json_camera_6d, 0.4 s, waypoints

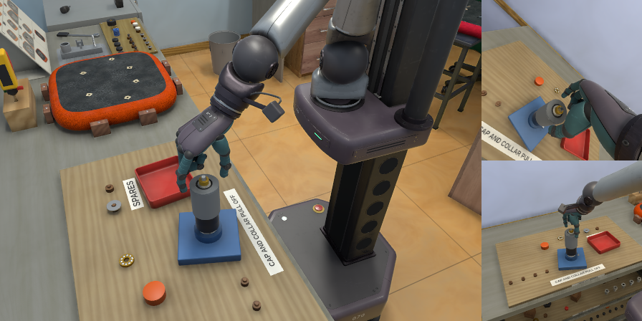R -69 34 738, -2 77 64, -86 32 -40, 46, tips 15 5 125, 15 88 125, 6 43 74, -10 40 66, -22 39 60. Camera 1478, 0 -76 -65
{"arm": {"position": [-0.069, 0.034, 0.738], "rotation": [0.509, 0.558, -0.655, -0.860, 0.316, -0.400], "gripper": 0.046, "thumb": [0.015, 0.005, 0.125], "index": [0.015, 0.088, 0.125], "middle": [0.006, 0.043, 0.074], "ring": [-0.010, 0.040, 0.066], "little": [-0.022, 0.039, 0.060]}}

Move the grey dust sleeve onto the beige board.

{"arm": {"position": [-0.069, 0.048, 0.750], "rotation": [0.509, 0.557, -0.657, -0.861, 0.315, -0.400], "gripper": 0.039, "thumb": [0.015, 0.009, 0.125], "index": [0.015, 0.081, 0.125], "middle": [0.006, 0.044, 0.074], "ring": [-0.010, 0.040, 0.066], "little": [-0.021, 0.039, 0.060]}}
